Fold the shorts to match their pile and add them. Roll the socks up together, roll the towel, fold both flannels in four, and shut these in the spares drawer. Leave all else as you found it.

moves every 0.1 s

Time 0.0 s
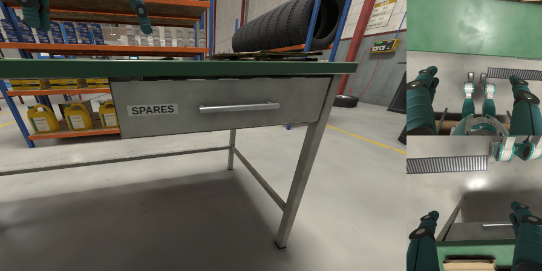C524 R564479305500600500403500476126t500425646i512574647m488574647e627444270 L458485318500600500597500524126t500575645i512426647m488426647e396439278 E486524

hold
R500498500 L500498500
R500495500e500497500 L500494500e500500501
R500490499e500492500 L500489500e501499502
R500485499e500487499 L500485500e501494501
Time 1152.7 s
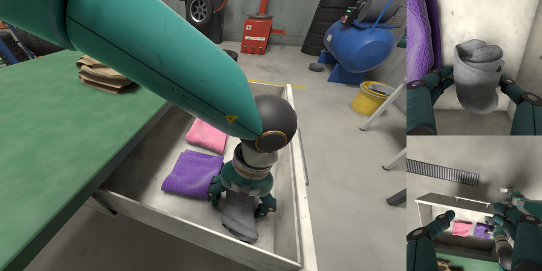C543 R584514307495600505489505401070t500456645i512543647m488543646e629457243 L518590284500600500594500466080t500550646i512452647m488452647e457489280 E500543

hold
L499500500
hold
hold
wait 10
L503497499
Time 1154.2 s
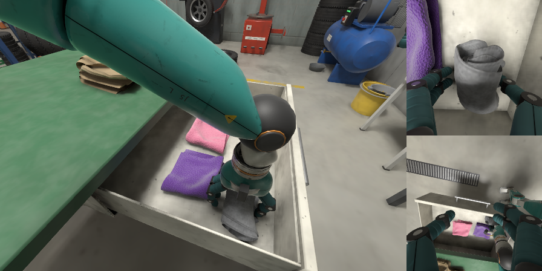C543 R584514307495600505489505401070t500456645i512543647m488543646e629457243 L518590284500600500594500466080t500550646i512452647m488452647e457489280 E500543

L506493499
L505491499
L502490499
L500487500
L500485500
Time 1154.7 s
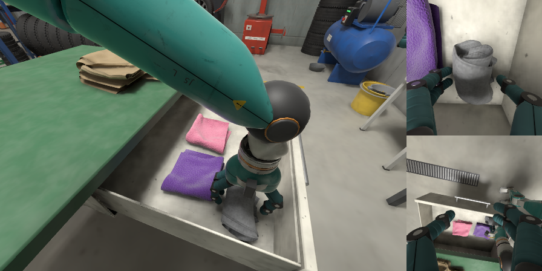C543 R584514307495600505489505401070t500456645i512543647m488543646e629457243 L520584284500600500594500466080t500550646i512452647m488452647e457485281 E500543

L500485500
L500485500
L500485501
L499485501
L499485501
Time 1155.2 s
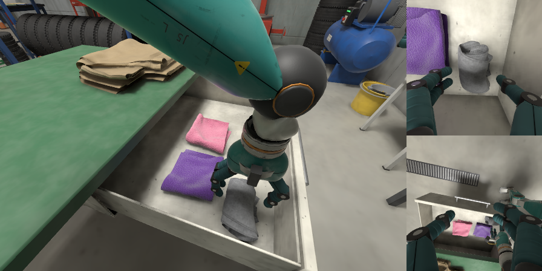C543 R584514307495600505489505401070t500456645i512543647m488543646e629457243 L520576284500600500594500466080t500550646i512452647m488452647e455479283 E500543

L499486502
L499487501
L499487501
L499488501
L499491501
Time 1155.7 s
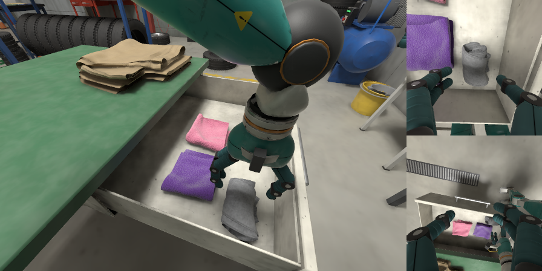C543 R584514307495600505489505401070t500456645i512543647m488543646e629457243 L519568285500600500594500466080t500550646i512452647m488452647e454474285 E500543

L499495501
hold
hold
hold
R499500500t500492500i500509500m500509500 L500489501500498500500t500508500i500491500m500492500
Rt500484500i500517500m500517500 L500477502500496500500t500513500i500486500m500486500
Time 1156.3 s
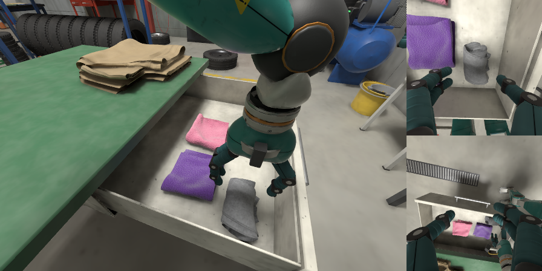C543 R583514307495600505489505401072t500455645i512544647m488544647e629457243 L519565285500600500595500467082t500551646i512451647m488451647e453472285 E500543

R498500501t500481500i500518500m500518500 L499472503500494500500t500513500
R497500501t500487500 L498472503500494500500
R497500501t500493500 L497472503500494500500t500504500
R497500501 L497473503500494500500
R496500501t500499500 L497475504499493500500t500500499
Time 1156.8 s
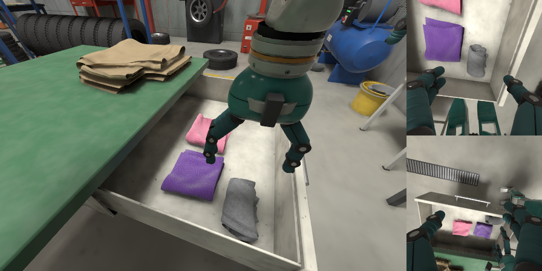C543 R582514307495600505489505401108t500436646i512561647m488561647e629458244 L518550287501600501598500478108t500564646i512439647m488439647e449462286 E500543

R496500501t500501500 L496477505499492500500t500499500e495482500
R495500501t500501500 L495479505500490500500e494483500
R493500501 L494479505500488500500
R492500502 L492481506499487500500
R491499503 L490481507499486500500
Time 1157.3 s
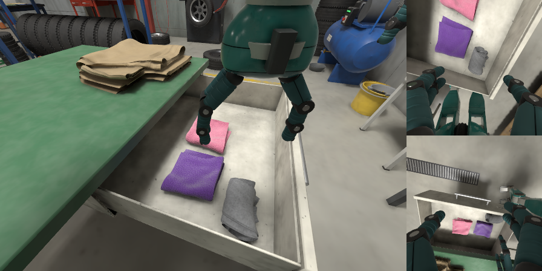C543 R579514308495600505489505401108t500437646i512561647m488561647e627459247 L515538290501600500600499499107t500563646i512439647m488438647e444454286 E500543

R490500502 L488482507499485499500
R489501502 L487482508500485499500
R487500502 L486483509500485500500
R486500503 L485484509499485500500
R486500503 L484486509499485499500
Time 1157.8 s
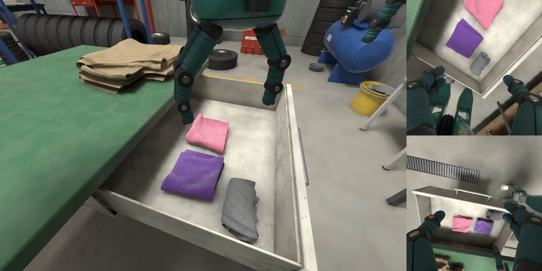C543 R572514309495600505489505401108t500437646i512561647m488561647e624460251 L507528294502600499596498528107t500563646i512439647m488438647e435448286 E500543

R486500503 L484487509499485499500
R485500503 L485489509499485499500
R485500504 L485490510500485500500
R484500504500499500500 L485492510500485500500
R484500503 L485493509500485500500
